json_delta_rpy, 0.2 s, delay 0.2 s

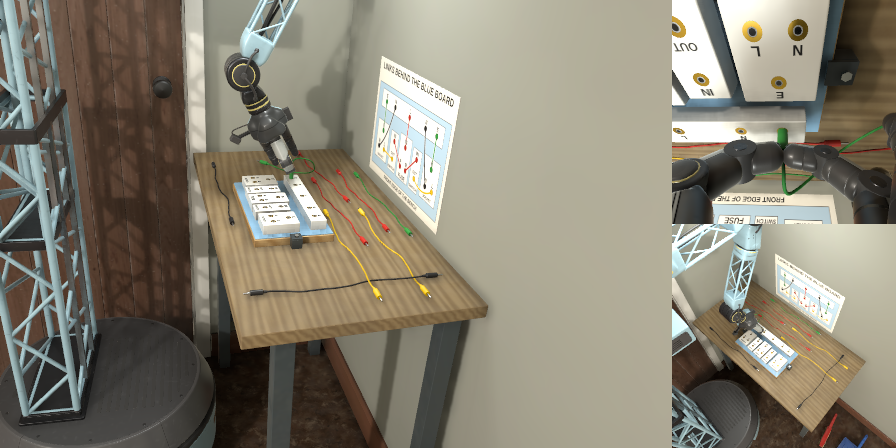R 512 44 74, 46 -1 -89, 1 100 -1, 0, tips 0 -13 158, 30 101 174, 0 9 160, -30 100 174. Camera 265 -1342 616, 24 86 -44, 97 -23 8

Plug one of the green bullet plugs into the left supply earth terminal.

{"arm": {"position": {"x": -0.9, "y": 0.3, "z": 4.7}, "thumb": {"thumb_x": 0.0, "thumb_y": -14.0, "thumb_z": 8.0}, "index": {"index_x": 0.0, "index_y": 3.3, "index_z": -1.1}, "middle": {"middle_x": 0.0, "middle_y": 21.0, "middle_z": 14.0}, "ring": {"ring_x": 0.0, "ring_y": 3.3, "ring_z": -1.1}}}
